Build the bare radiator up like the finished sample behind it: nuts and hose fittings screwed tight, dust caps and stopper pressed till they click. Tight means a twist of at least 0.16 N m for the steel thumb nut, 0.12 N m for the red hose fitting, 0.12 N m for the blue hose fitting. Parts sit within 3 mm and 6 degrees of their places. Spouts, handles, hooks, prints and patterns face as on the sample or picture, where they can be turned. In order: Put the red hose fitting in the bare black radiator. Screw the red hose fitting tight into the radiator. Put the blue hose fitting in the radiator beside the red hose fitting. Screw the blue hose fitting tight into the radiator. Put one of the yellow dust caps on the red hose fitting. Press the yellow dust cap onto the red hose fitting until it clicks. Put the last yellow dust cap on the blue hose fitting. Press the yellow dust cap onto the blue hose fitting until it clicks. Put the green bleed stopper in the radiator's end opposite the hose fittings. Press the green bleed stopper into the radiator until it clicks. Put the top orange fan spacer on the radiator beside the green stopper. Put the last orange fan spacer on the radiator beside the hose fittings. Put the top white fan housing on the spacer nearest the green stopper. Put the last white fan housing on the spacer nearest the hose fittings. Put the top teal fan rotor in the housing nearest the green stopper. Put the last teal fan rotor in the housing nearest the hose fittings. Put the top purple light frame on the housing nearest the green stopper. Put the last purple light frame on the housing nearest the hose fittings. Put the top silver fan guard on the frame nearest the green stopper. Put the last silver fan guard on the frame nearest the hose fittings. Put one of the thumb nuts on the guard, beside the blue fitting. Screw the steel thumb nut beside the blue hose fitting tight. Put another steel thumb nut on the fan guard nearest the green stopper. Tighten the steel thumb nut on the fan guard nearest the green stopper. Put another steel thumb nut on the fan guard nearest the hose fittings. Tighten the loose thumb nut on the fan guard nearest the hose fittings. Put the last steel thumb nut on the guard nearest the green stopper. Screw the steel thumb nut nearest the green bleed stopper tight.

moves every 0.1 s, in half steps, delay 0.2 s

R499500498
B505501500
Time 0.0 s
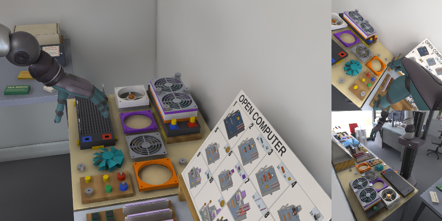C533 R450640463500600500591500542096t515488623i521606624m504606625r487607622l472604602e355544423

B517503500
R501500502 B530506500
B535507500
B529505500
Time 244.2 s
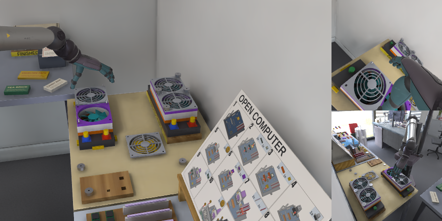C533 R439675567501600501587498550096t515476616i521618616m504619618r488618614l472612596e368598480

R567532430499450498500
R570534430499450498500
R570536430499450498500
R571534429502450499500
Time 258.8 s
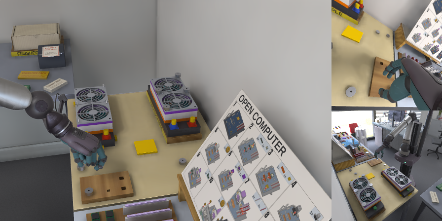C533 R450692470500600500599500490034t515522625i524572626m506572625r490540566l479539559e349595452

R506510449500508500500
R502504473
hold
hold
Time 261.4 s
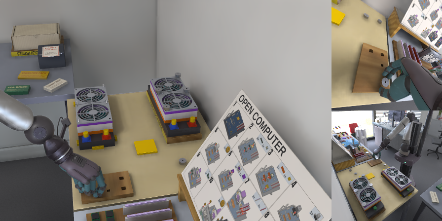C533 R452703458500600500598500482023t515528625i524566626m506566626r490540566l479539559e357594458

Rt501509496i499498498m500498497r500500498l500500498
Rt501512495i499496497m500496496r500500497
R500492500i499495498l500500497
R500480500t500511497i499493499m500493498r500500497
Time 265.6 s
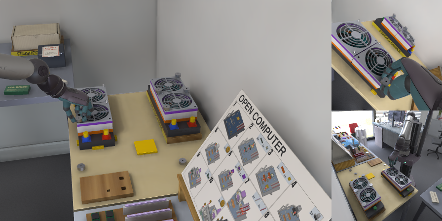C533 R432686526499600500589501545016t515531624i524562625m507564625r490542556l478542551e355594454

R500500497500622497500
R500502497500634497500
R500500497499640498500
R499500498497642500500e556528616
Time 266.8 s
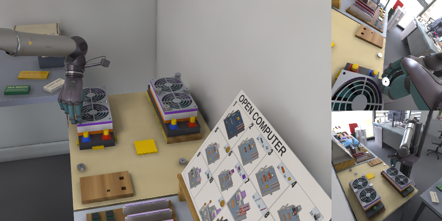C533 R433686526501600501484501401017t515531625i524562625m507563625r490543556l478542551e378604493

R496500498501534502500i499496499m499494498
hold
hold
hold
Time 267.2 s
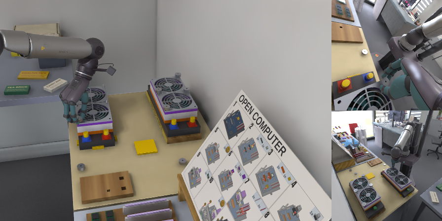C533 R433686526501600500443500418017t515531625i524562625m507563625r490543556l478542551e382607496

R496498498500500500500t500510497i500497499m500496498
R499498498500496500500t500504499i500499499m500498499
R499498498500480500500t500499500i500501500m500501500
R499498498500456500500t500497500i500503500m500503500
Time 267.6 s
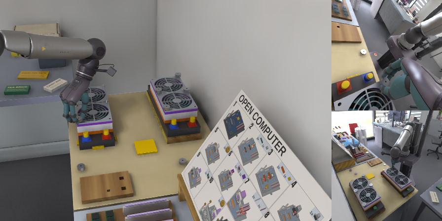C533 R433686526501600500441500419017t515530625i524562625m506563625r490543556l478542551e382608496

R499498498500422500500t500495500i500505500m500505500
R499498498500394500500t499491500i500510500m500509500r500499502l500500502
R499496498500374500500i500508500m500507500r500498506l501498505
R499496498500366500500t500496500m500504500r500499505l500499503
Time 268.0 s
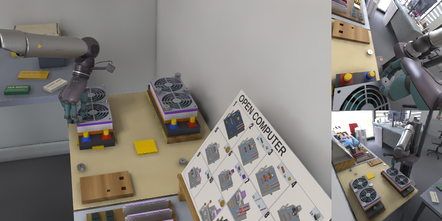C533 R433686526500600500466500406025t516526625i524566625m506567625r490543556l478542551e380606496

R499498498500362500500r500497504l501498505
R499498498499362498500r500498504
R499498498499362498500t500501500
R499498498500362497500l500500502
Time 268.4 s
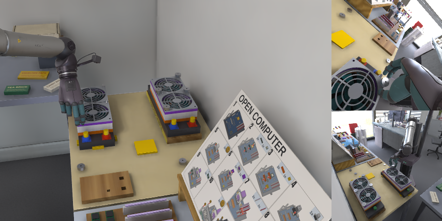C533 R433686526500600501530501405037t515521625i524572625m506573625r490541561l478540555e372600486

R499498498502362499500r500501502
R498498497502364499500
R498498497500374500500
R498498497502386499500
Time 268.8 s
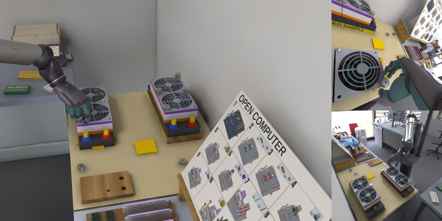C533 R433686526499600500593501462036t515521625i524573625m506573625r490540565l478539559e363595470

R499498498502400499500
R500498497502412499500
R502496496502424499500
R502496496502432499500
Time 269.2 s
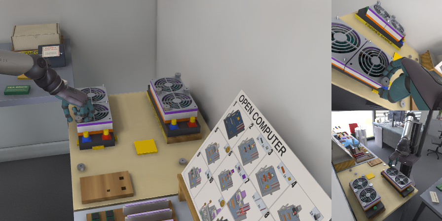C533 R432686526499600500597501525036t515521625i524573625m506573625r490540566l478539559e356594457

R502498496502434499500
R503498498502434499500
R502498499502434499500
R502498499502434499500
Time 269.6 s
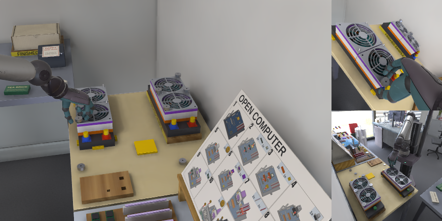C533 R433686526499600500579501561036t515521625i524573625m506573625r490540566l478539559e354594454

R500498500502432499500
R500498500502422499500
R500498500502410499500
R500498500502398499500
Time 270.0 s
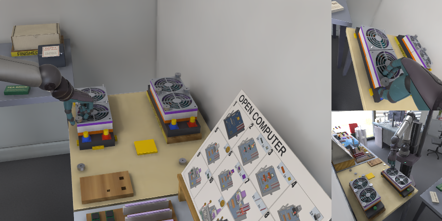C533 R433686525499600499552501586036t515521625i524573625m506573625r490540566l478539559e356594456

R500498500503384500500
R500498500503372500500
R502498499501364502500
R500500497501360502500
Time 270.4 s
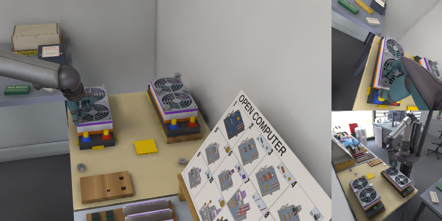C533 R433686526500600499496501600036t515521625i524573625m506573625r490540566l478539559e363595466

R499500496501360502500e590538577
R498500497501362502500
R498500497498362501500
R499500498498362501500
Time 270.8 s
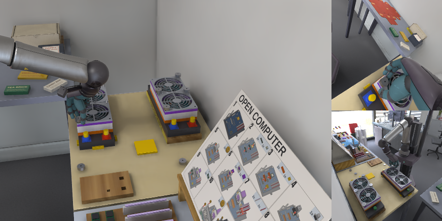C533 R433686526500600500434501575036t515521625i524573625m506573625r490540566l478539559e379600478

R500500497498362501500
R500498497498368501500
R499498498498386501500e522516516
R499498498500412500500e520510500
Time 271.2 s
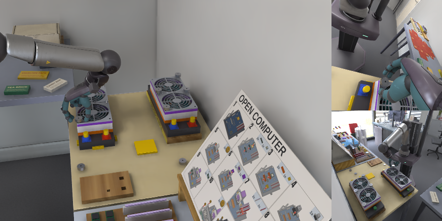C533 R433686526500600500400500497036t515521625i524573625m506573625r490540566l478539559e388605488

R499498498500446500500
R500498497
hold
hold
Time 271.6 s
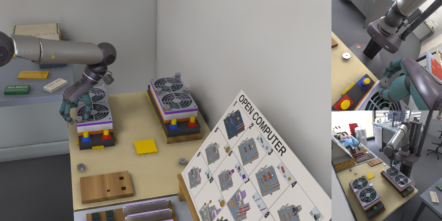C533 R433686526500600500412500453036t515521625i524573625m506573625r490540566l478539559e391608489

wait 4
R498498497
hold
hold
hold
Rt500509500i499492500m500492500
R500500497500502500500t500513500i499488500m500488500e508500491
R500500497500506500500t500513500i500488500m500488500e513500487
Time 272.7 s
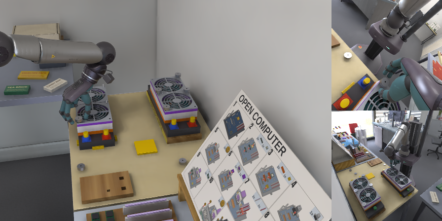C533 R433686526500600500413500450036t515521625i524573625m506573625r490540566l478539559e392608489

R500500497500512500500t500502499i500500499m500500499e513500485
R499498496500530500500t501505498i500501499m500502499r500500499l501500499
R499500496500554500500t501509496i499498498m500500498r500500497l501500497
R498498497502584499500t501511497m500497499
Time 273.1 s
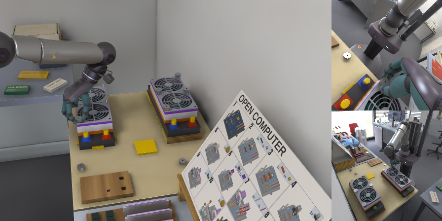C533 R433686526500600500412500453019t515529625i524563626m506563626r490540566l478539559e393607487

R496498495502610499500t502511497i499496499m500496499r500500497
R496498495503628500500r500500497l501500498
R498498497501636502500l501500498
R498496497501638502500r500500497l500500498
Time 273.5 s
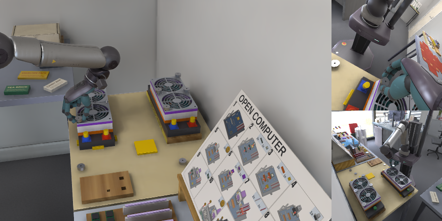C533 R433686526501600500400501490018t514531624i524564624m506563624r490540563l479540556e393606483

R498496497501638502500r500501497l500500498
R498496497503638500500l500500498
R498498497503638500500r500501498l500501498
R498498497502638499500
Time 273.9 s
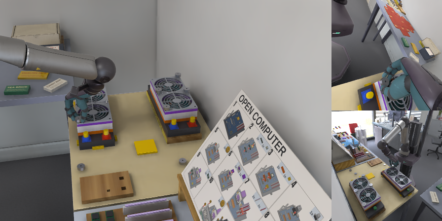C533 R433686526500600499421501561018t514531624i523563624m506563624r490540559l479540554e385600475

R499498498500636500500
R499496498502628499500r500501499l500501499
R499496498502618499500
R499498498502606499500
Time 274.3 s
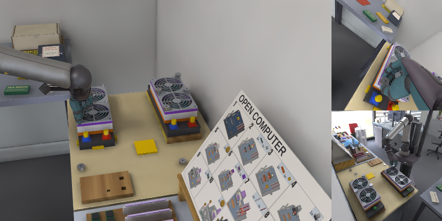C533 R433686525500600499477501597017t514531624i523564625m506563624r490541557l479541552e369595466

R499498498502590499500r499501499
R499498498502578499500
R497496500500570497500
R498496501500568497500
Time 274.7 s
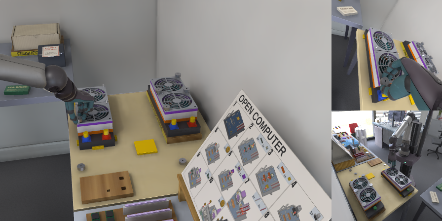C533 R433686525499600499547502588017t515531624i523564625m506563624r490542557l478541551e357594458

R498496501502566499500
R500498500502566499500
R500498500502568499500
R500498500502572499500
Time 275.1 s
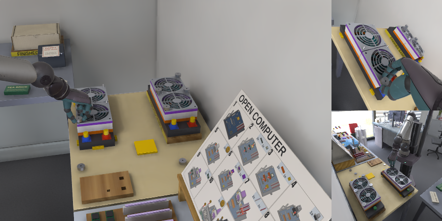C533 R433686525499600499577501564017t515532624i523565625m506563624r490542556l478541551e353594455

R502496499500582500500
R502496499500590500500
R502498499499604498500
R502498499499618498500
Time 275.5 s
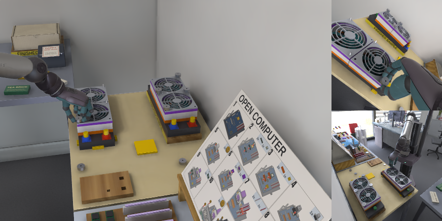C533 R432686525499600500596501530017t514532624i523565625m506564624r490542556l478541551e354594456

R502496499499630498500e569510585
R502496499499636498500
R502498499499638498500
R500498497497638500500
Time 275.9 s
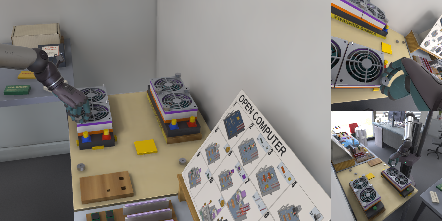C533 R433686526499600501595501469017t515531624i523564625m506563624r490542556l478541551e363595464

R500498497498638501500
R501498494498638501500
R499498496500638503500
R499498496500638503500
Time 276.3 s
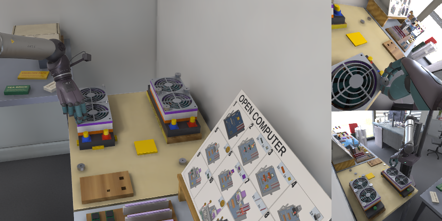C533 R433686526501600501555501416017t514531624i523564625m506563624r490542556l478541551e374599480

R499496496500628503500
R499496496500610503500
R499496496500578503500
R499498496500546503500
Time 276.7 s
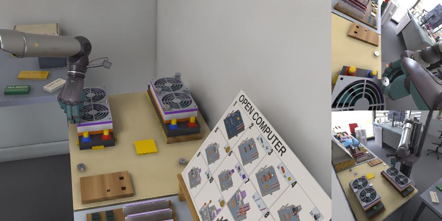C533 R433686526501600501472501404017t514531624i523564625m506563624r490542556l478541551e383605490

hold
hold
hold
hold
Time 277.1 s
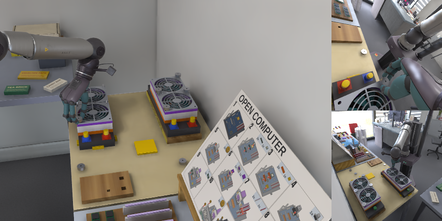C533 R433686526501600500442500418017t514531624i523564625m506563624r490542556l478541551e386607492

Rt501505499i500498500m500498499
R498496494501496502500t501500500i500500501m500499500
R498496494501480502500t500498500i500502500m500502500
R499498496501456502500t500496500i500505500m500505500
R499498498501422502500t501493500i500507500m500509500r500499502l500499501
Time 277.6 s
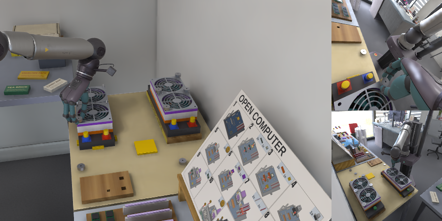C533 R433686526501600500442500419019t514529624i523564625m506563624r490542556l478541551e387607492

R497498500500394500500t501492499r501497503l500499504e466476473
R497498500500374500500t501495500m500504501r500499506l500499503
R499498498500366500500i500502500r500499504l501499505
R499498498500362500500r500500503l501499504
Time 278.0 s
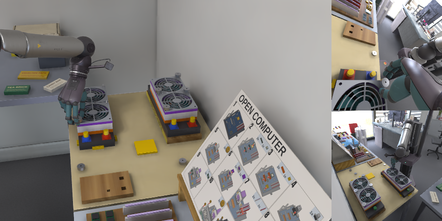C533 R433686525500600501482501402034t514522624i523571625m506572625r490540559l478540554e383605490

R499498498499362498500r500500502l501499504
R498498497499362498500r500500502l500500502
R498498497499362498500r500500502l500500502
R498498497500362500500r500500502
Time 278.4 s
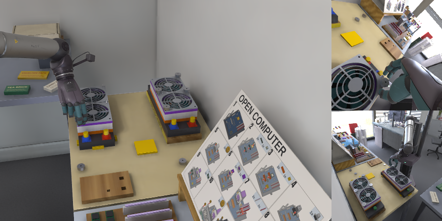C533 R433686526500600501556501417036t515521624i523572625m506572625r490540563l479539558e374599480

R498498497500364500500r500500502
R498498497502374499500
R498498497502384499500
R499498496502398499500
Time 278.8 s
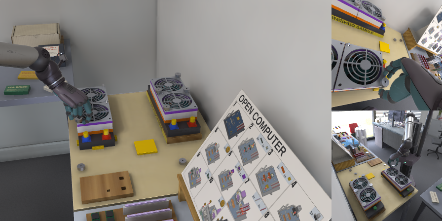C533 R433686526499600500598501480036t515521624i523572625m506572625r490540565l478539560e363594464

R500496497502412499500
R503496498502424499500
R503496498502432499500
R503498498502434499500
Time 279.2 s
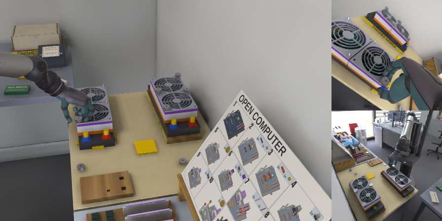C533 R432686525499600499593501537036t515521624i523572625m506572625r490540566l478539560e355594456

R502498496502434499500
R502498496502432499500
R502498499502432499500
R500498500502430499500
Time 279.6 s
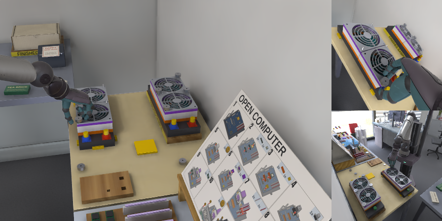C533 R433686525499600499573501568036t515521624i523572625m506572625r490540566l478539560e354594455

R498498501502418499500
R500498500502406499500
R500498500503390500500
R503498500503378500500
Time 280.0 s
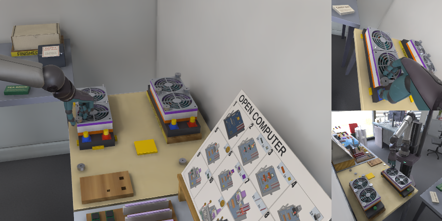C533 R433686525500600499539501592036t515521624i523572625m506572625r490540566l478539560e357594458

R502498499503368500500
R502498499501362502500
R499500498501360502500
R498500497500360500500
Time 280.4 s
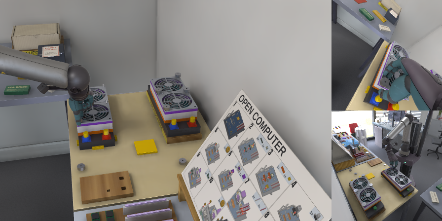C533 R433686526500600499472501596036t515521624i523572625m506572625r490540566l478539560e369595467

R498500497500362500500
R499500496498362501500e568540558
R500500497498362501500
R500500497498362501500
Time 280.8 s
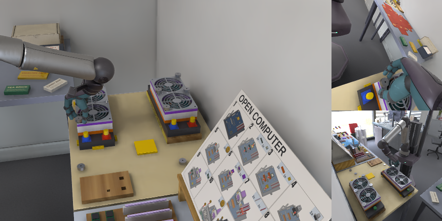C533 R433686526501600500412501548036t515521624i523572625m506572625r490540566l478539560e385601477

R499498498498372501500
R499498498498392501500
R499498498498422501500
hold
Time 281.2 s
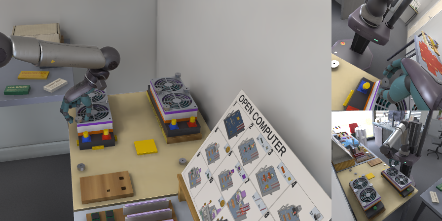C533 R433686525500600500403500475036t515521624i523572625m506572625r490540566l478539560e392606485

hold
hold
hold
hold
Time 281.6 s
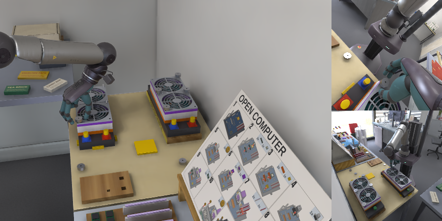C533 R433686525499600500413499451036t515521624i523572625m506572625r490540566l478539560e393607487

Rt500512500i500489500m500488500
R499498498502502499500i500488500
R499498498502504499500t500512500i500488500m500488500
R499498498500512497500t500499500m500499500
R500500497500530497500t500503498i500499499m500497498
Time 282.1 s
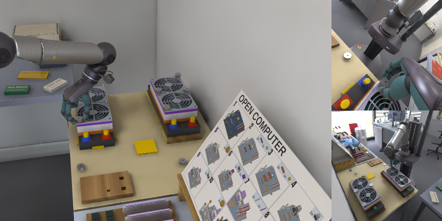C533 R433686525500600500413500451026t515526625i524567626m506566626r490540566l478539560e393607487

R500500497502554499500t501508497i499498498m500495497r500500499l500500498e497496492
R500500497500584500500t501513497i499496498m500493497r500500497l501500497
R500498497500610500500t501511498
R500498497500626500500t502511497i499495498r500500497l501501497
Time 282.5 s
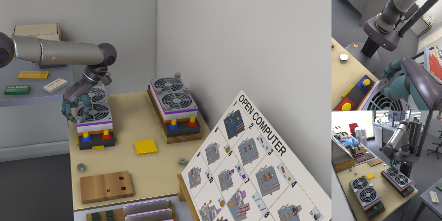C533 R433686526501600500407501464018t515529624i524562625m506563626r490540566l478539560e393607486

R499498496502634499500i499495499r500500497
R500498497502636499500m499493497l500500498
R500498497503638500500r500500497l500500498
R500498497503638500500
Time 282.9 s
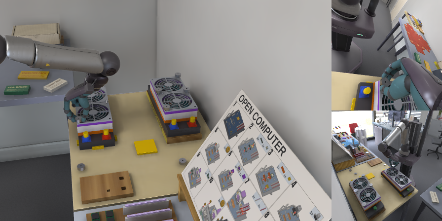C533 R433686526501600499404501528017t515530624i524562625m507563626r490540562l479540556e389603481

R499498496503636500500r500501497l500501498
R499498496500636500500
R499498496500634500500t501510497i499494498m500494498r500501498l500501498
R499498496502626499500
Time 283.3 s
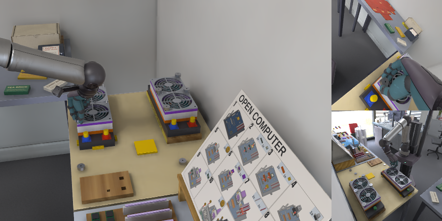C533 R433686526500600499451501587017t515530624i524562625m506562625r490540559l479540554e377597471

R499498496502616499500
R498498497500604497500t500510498r499501499l500501499
R499498498499590498500
R499498498500578497500
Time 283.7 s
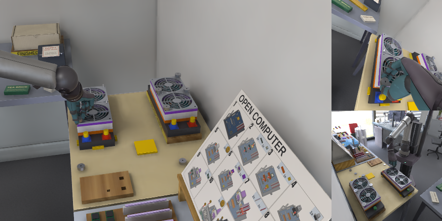C533 R433686525499600499521501598016t516531624i524562625m506562625r490541557l478541552e362594462

R499498498500570497500r500502499
R499498498500566497500
R499498498500566500500
R499498498500566500500
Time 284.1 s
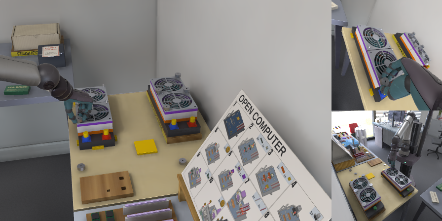C533 R433686525499600499565501576016t515531624i524562625m506562626r490542556l478542551e355594456

R499498498500566500500
R499498498499572498500
R500498497499582498500
R500498497499594498500
